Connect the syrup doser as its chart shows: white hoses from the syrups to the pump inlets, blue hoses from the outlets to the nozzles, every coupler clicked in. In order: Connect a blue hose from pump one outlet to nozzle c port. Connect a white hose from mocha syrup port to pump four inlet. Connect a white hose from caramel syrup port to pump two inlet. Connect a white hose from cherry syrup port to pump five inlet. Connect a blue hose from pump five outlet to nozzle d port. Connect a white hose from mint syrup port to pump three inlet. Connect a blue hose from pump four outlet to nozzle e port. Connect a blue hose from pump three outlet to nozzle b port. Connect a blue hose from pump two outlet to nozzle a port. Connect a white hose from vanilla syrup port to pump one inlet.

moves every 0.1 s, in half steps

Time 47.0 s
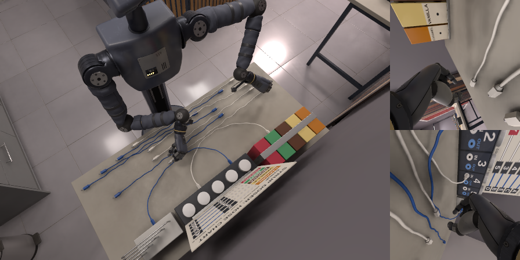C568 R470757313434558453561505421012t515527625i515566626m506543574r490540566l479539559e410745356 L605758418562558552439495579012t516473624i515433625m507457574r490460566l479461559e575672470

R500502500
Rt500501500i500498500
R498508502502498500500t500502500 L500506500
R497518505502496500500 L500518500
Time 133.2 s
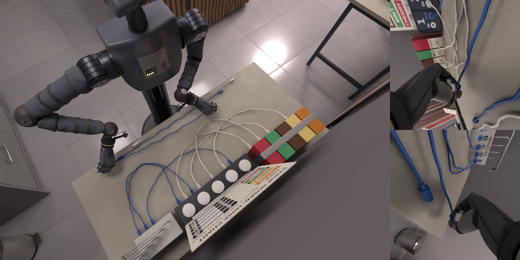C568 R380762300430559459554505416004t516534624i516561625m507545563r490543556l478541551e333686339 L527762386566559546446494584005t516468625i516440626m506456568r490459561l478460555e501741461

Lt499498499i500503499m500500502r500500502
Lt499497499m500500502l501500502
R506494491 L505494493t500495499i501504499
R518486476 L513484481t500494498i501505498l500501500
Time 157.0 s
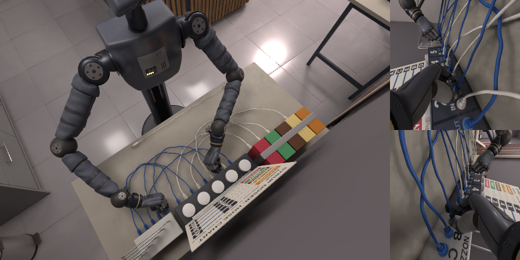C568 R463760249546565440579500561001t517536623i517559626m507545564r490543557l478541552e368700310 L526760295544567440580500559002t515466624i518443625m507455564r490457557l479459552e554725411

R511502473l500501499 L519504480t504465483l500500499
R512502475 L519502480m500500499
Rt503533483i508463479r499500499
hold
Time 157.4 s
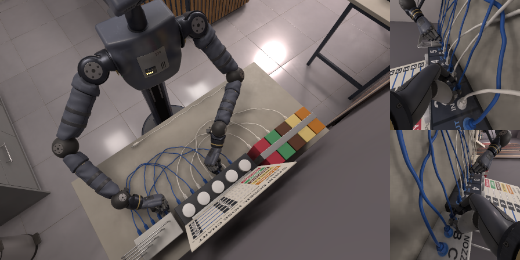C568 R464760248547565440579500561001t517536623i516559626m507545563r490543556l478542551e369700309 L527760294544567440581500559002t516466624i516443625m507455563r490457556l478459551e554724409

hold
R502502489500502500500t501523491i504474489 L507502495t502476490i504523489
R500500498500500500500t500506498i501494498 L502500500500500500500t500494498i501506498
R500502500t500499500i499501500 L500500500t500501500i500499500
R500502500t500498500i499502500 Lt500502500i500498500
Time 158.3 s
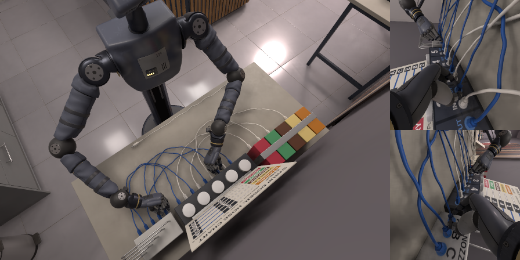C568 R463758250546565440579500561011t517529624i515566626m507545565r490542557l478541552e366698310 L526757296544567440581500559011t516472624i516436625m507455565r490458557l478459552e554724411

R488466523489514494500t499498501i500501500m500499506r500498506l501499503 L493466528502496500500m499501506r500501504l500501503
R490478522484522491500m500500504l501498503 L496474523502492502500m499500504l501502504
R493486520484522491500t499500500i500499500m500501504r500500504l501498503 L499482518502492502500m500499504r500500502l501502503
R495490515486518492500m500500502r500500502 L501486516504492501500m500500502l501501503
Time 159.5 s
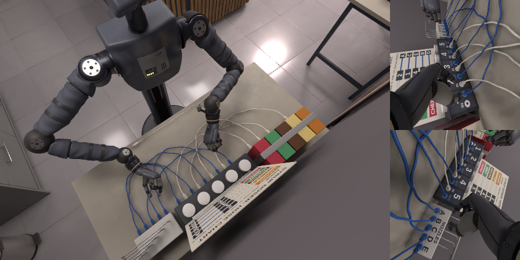C568 R453744268511533406599503513013t515527624i515566626m506544574r490540566l479539559e356682310 L528743323554575461559499580013t516473624i515433625m506456574r490460566l478461560e555727427

R472486566486536503500e519528494 L525484599507466505500
R468488569490536502500e525534493 L533488600507464505500
R467492575494536501500e529544494 L552492584505464503500
R464494578498536500500e535552500 L574494568504462501500
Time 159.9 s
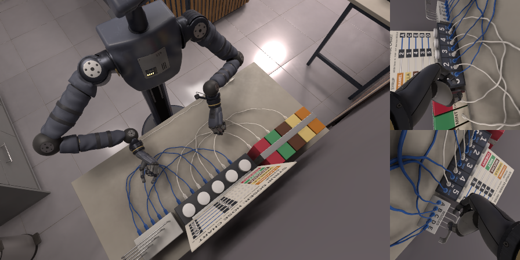C568 R445741284486527405599504487013t515527624i515566626m506544574r490540566l479539559e360689309 L536740344559578479537497593013t516473624i515433625m506456574r490460566l478461560e556725441

R464498578502536502500e539558503 L586498557504460501500
R467500575504536499500e543562504 L590502554504460499500
R474504568506536499500e543568510 L586506559501462496500
R480506559509534496500e535572524 L579508565501462494500
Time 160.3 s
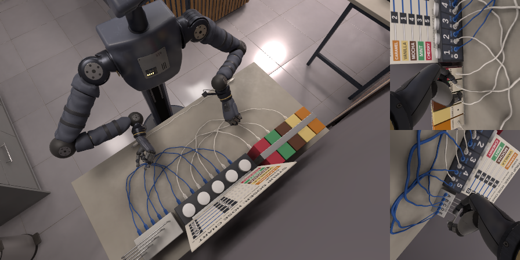C568 R437741300462530412592506462013t515527624i515566626m506544574r490540566l479539559e368701310 L555741357562578498509496599013t516473624i515433625m506456574r490460566l478461560e560719453

R486508547511532494500e524570532 L569512566502464491500
R491510540511528494500e505580558 L559514566502466491500
R491514538511528492500e485592592 L552516574502466489500
R483518542513528492500e480588612 L548520585504466487500
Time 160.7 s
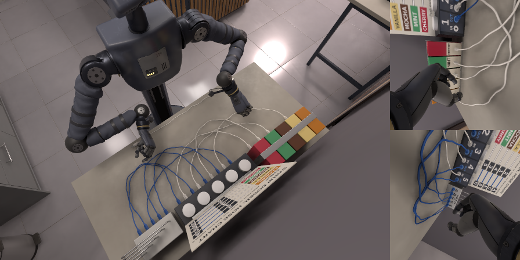C568 R434744310446540426582506443013t515527624i515566626m506544574r490540566l479539559e369719323 L569744373565574515483495598013t516473624i515433625m506456574r490460566l478461560e560712465

R479518542511526492500e483570607 L532520594504466487500
R481518540508524490500e489552594 L512522599504470487500
R482518536508520490500e492538579 L497522602506474487500
R482518534509518492500e492526567 L485522605506476489500
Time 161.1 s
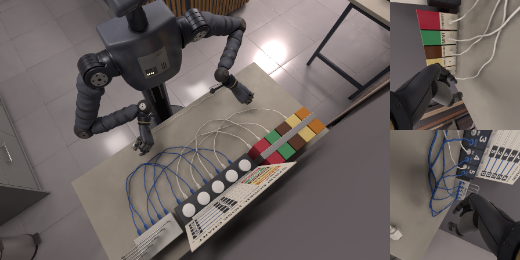C568 R429748319437549440571506430013t515527624i515566626m506544574r490540566l479539559e366731344 L573748395566568532461495592013t516473624i515433625m506456574r490460566l478461560e558704477

R480518534507516493500e491518559 L475520604506478491500
R480518536507514493500e488512553 L468522604506480491500
R480520536505514493500e484508554 L462522601506480491500
R476520537505512493500e480504559 L456524600507482493500
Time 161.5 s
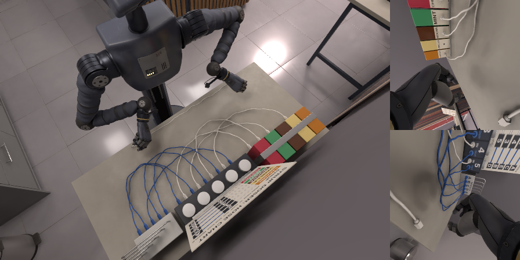C568 R425752327433556450563506422013t515527624i515566626m506544574r490540566l479539559e364734356 L567752417565562544447495585013t516473624i515433625m506456574r490460566l478461560e555696486

R474520537505510493500e475498562 L456524590505486495500
R474518535e473492560 L457520577504490497500
R479516530e477490549 L466516559
R486514521500500500500e482492534 L475514541
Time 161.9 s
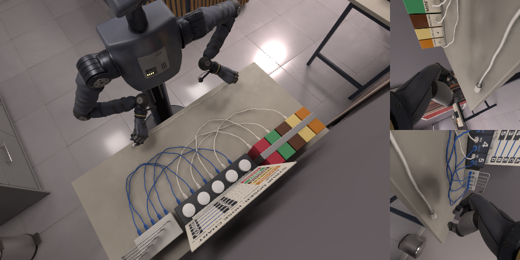C568 R419757335433559455559505420013t515527624i515566626m506544574r490540566l479539559e358732368 L558756434563559550441495580013t516473624i515433625m506456574r490460566l478461560e551691492

R494508511e491494518 L486508521
hold
hold
L500500500
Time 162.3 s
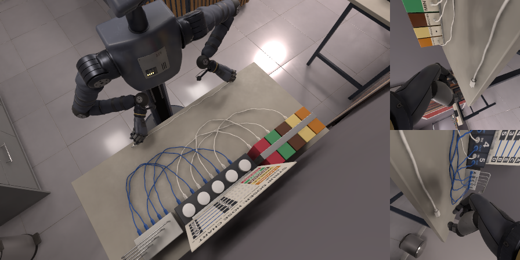C568 R419758336433559455559505420013t515527624i515566626m506544574r490540566l479539559e357732371 L556757437563559550441495580013t516473624i515433625m506456574r490460566l478461560e550690493

L502500500
L512500486
Re499500514 L526500465
R500502498e498500523 L544502441500496500500
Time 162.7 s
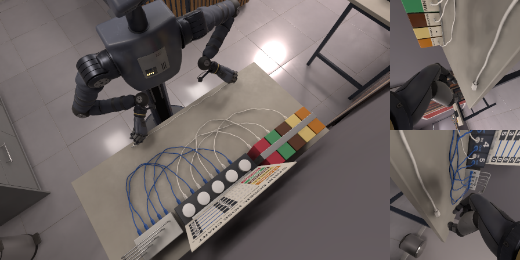C568 R419758337433559455559505420013t515527624i515566626m506544574r490540566l479539559e357732372 L559758434563559551441495580013t516473624i515433625m506456574r490460566l478461560e550692492

R500506500e498500523 L555506425500494498500
R500514500e498498521 L532512453500494498500
R498520500500502500500e498498521 L497520505500492500500
R498524502e500498520 L463524552500494500500
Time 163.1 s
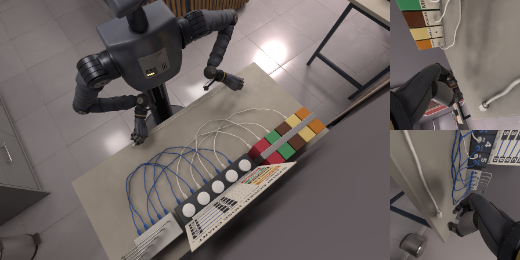C568 R419760336433559455559506419013t515527624i515566626m506544574r490540566l479539559e357731377 L565760425560558554436495577013t516473624i515433625m506456574r490460566l478461560e548702489

R499526504e500498520 L445526575
R498532502e499498525 L455532561500498500500
R500540500e500498533 L479542530
R502538500e500498524 L495540507
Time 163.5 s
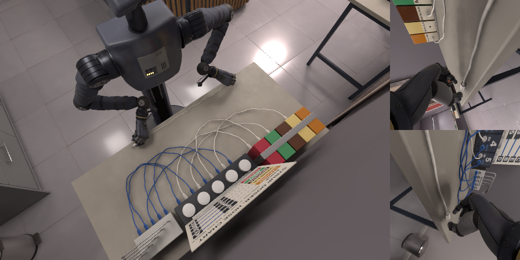C568 R418767337432559455558505419013t515527624i515566626m506544574r490540566l479539559e357731382 L557767437560558555435495576013t516473624i515433625m506456574r490460566l478461560e543700494

R500530500e500498510 L500528500
R500516500 L500516500
L498506500
Lt499499500
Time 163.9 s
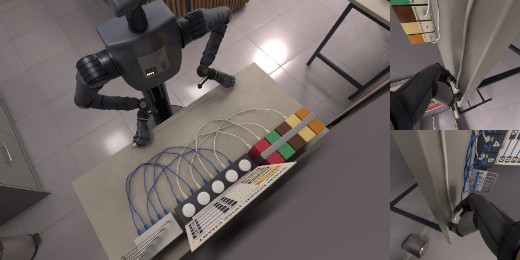C568 R418771337433559455558505419013t515527624i515566625m506544574r490540566l479539559e357731384 L557771437560558555435496576013t516473624i515433625m507456574r490460566l478461560e541702494

hold
Rt500501500i501497500 Li500502500
Rt500504500i501495500 Lt500496500i500504500
R498504500
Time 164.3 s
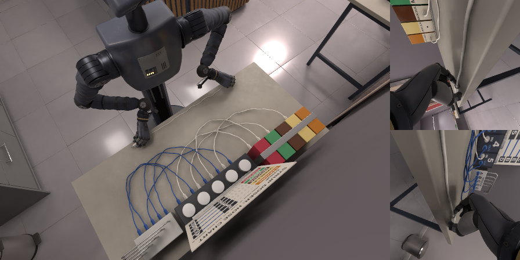C568 R419771337433559455558504419011t515529624i515565626m506544574r490540566l479539559e357731384 L557771437560558555435496576011t515472624i515434625m507456574r490460566l478461560e541702494

R498504500t500504500i501494500 Lt500496500i501505500
Rt500503500i501494499 L498504502t500497500i501506500
Rt500503500i501494499 Lt500497500i501506500
Rt499500500 Lt500501500i501504499
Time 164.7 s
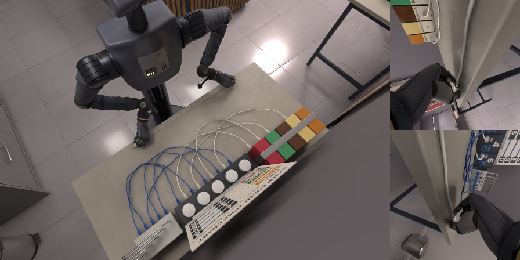C568 R419771336433559455559504419006t515533624i515563626m506544574r490540566l479539559e357731384 L557771437560558555435496576006t515467624i515436626m507456574r490460566l478461560e541702494

Rt500507498i502488497m500500498r500500498l500500499 Lt501495499i502510497m500500499l501500499
Rt501513495i503482494m500500497r500500497l501500497 Lt501487496i503517494m500500497r500500497l501500497
R498498502t502516494i504479492m500500497r500500497 L498498502t502482494i504522492
R498490502m500500497r500500497l501501497 L498490502m500500497r500500497l501500497
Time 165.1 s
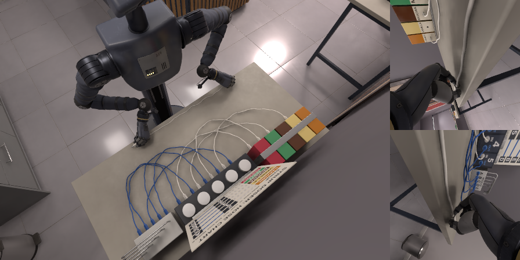C568 R419771337433559455558505419003t516534623i516560625m507544572r490540563l479539557e357731384 L557771437560558555435495576002t516465624i516440625m507456572r490460563l479461557e541702494

R498480502t501514495i503483494m500500497r500500497 L500480502t501485495i503516495m500500497r500500497l501499497
R498474500t500509497i501490497m500500497r500500497l500500498 L500472500t500490497i501510497m500500497
R500468500t499507498i500493498m500500497r500500497l500500498 L500466500t499492498i500507498m500500497r500500497l500500498
R500462500m500500497l500501498e500500512 L500464500m500500497r500499497l500500498e520480498
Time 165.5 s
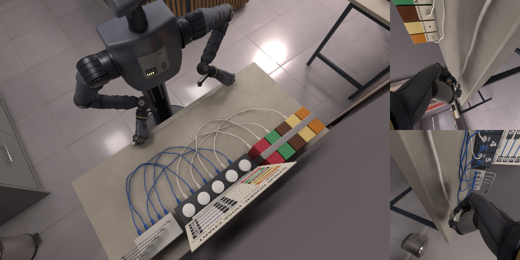C568 R418765337433559455558505419004t516533624i516560625m507544568r490540560l479540554e357731384 L557765437559559555435495576003t516466624i516440625m507456568r490460560l479460554e543698494

R500472500m500500497r500501497l500501498e501500516 L500474500m500500497l500500498
Rm500500497l500501498 Lm500500497r500499498l500499498
L500498500
R500500500498500500500m500501498r500501499l500501499 Li501507498m500499498r500499499l500499499
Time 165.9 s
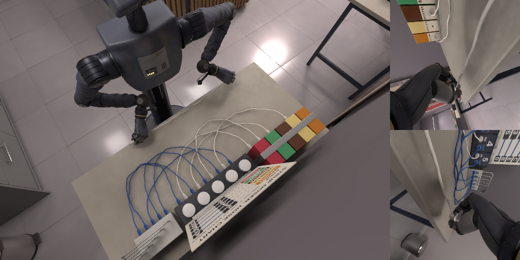C568 R418762337433559455558505419004t516533624i516560625m507544564r490541557l478541551e357731386 L557762437559558555435495576003t516467624i516440625m507456564r490459557l479460552e546696494

hold
hold
Rr499501499 Lr499499499l500499500
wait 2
R510494486 L511492484
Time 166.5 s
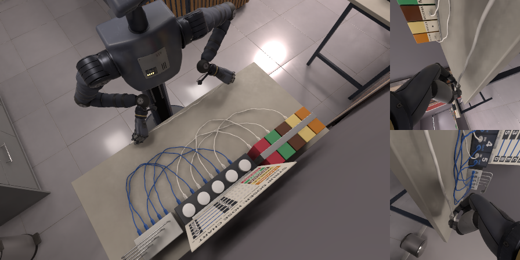C568 R418762337433559455558505419005t516533624i516560625m507545563r490542556l478542551e357731386 L557762437559558555435495575004t516466624i516440625m507455563r489458556l478458551e546697494

R521486472500498500500 L524484467
R533480459498494502500 L538480450500502500500
R544478451497486505500 L545478439498504502500
R552478443495478505500 L553476427497508505500
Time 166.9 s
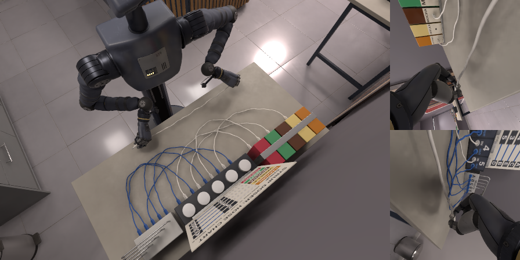C568 R425758329434557451562505422005t516533624i516560625m507545563r490542556l478542551e363735382 L564758427560559554436495576004t516466624i516440625m507455563r489458556l478458551e548700490

R559476436493472505500t500509498i501492498e527516440 L558472420493510507500e540500464
R563474435493470505500t500510497i502490497e529516436 L562472417491512508500e544494463
R566476437493472505500t500512496i502488496r500501500e534514441 L563472415491514508500t500489496i502509497e540494464
R570476440493474505500t500513496i502485495e538512444 L565472413492516510500t500488496i502511497
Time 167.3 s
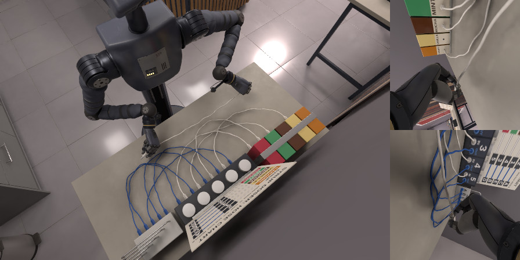C568 R439752314443551435577505436004t516534624i516560626m507545563r490543556l478542551e370739369 L577752409561565546443495582004t516466624i516440625m507455563r489458556l478458551e557700482

R573474442493474503500t500515495i502484494e540510444 L565472413492518512500t500486495i502513496
R577476445494472503500t500517494i503482493e540508444 L563472415492520512500t500484494i502516494
R580476446494472501500e542504443 L561472415492520512500t501483494i503517494
R585474452494472501500 L560472420490522514500t500484494r500499499
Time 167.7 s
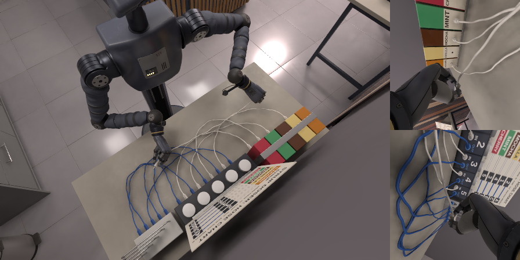C568 R456747302456546423588504452003t516534624i516559625m507545563r490543556l478542551e380741357 L591746390560572535455495589002t516465624i516440625m507455563r489458556l478458551e564699474

R586476461494470501500 L554472429491526516500
R583476485496466499500 L535472457491530516500
R574476506496464499500 L514474485493534516500
R565478520498466498500 L496478501495534515500e510414531
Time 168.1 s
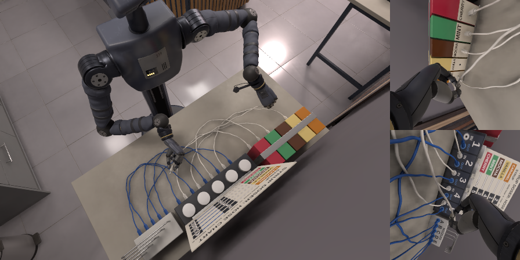C568 R475741297475542413596504474003t516534624i516559625m507545563r490543556l478542551e388741348 L599741379557580518475496597002t516465624i517440626m507455563r490457556l478458551e569686473

R558482526500470498500 L489482504494532513500e488462533
R559486532502472498500 L487486508496532511500e471500542
R565488541504470497500t500512496i502488496 L488488514498534509500t501486495i501515495l500500499
R564490551504468499500t500507498i501493498 L488488521499536504500t501484495i501516494
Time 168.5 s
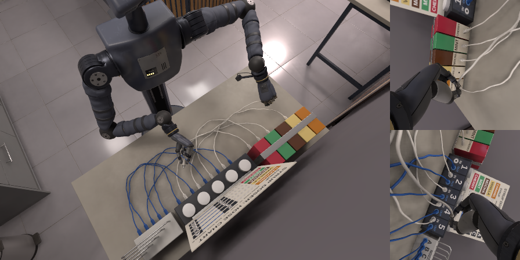C568 R489738303495543410600503496003t516534624i516559625m507545563r490543556l478542551e393740344 L596738380552585502500497600002t516465624i517440626m507455563r490457556l478458551e565683481

R562490558506466499500 L484490523498538500500e457520541
R555494563508468499500 L482494524498538498500t501487495i502514495m500500499e454530537
R549498568508470499500t500509497i501491497 L480500524497538494500t501490496i502511496e449538534
R549504568508472500500t500508498i501492498 L484506521496538491500t500489496i502512496e452540525
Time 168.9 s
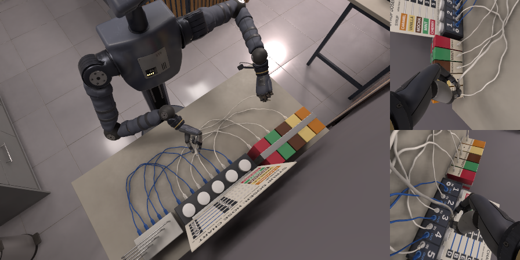C568 R502737317516547413598502519004t515533624i516560625m507545563r490543556l478542551e398740343 L592736385552584486528498596003t516465624i516440625m507455562r490457555l478458550e555689490

R549506564508474500500 L490508512493536487500t499492498i501508498e458540516
R557510546508474500500 L503512493493536485500t500489497i502510497e482530501
R573512519509474502500 L517516472491536485500t500490497i502509497
R585516496509476502500t500509497i501491497 L530520456489534484500t500492497i501508497
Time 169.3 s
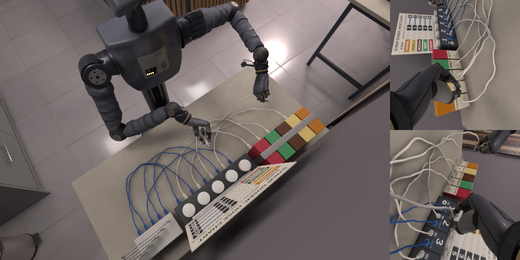C568 R516739327532552421592502538004t515533624i516560626m507545563r490543556l478542551e407739340 L592739383554577467552500585003t516465624i516440626m507455562r490457555l478458550e551695490

R589522485509478502500t501511497i502490497 L537524448487534484500
R586526480509478502500t501512496i502489496 L540528452486532482500
R580528479509478502500t501513496i502487496 L539532456485532483500t500490497i502510497
R569532479509480502500t501514495i502486495 L533536457485528485500t500488496i502512496
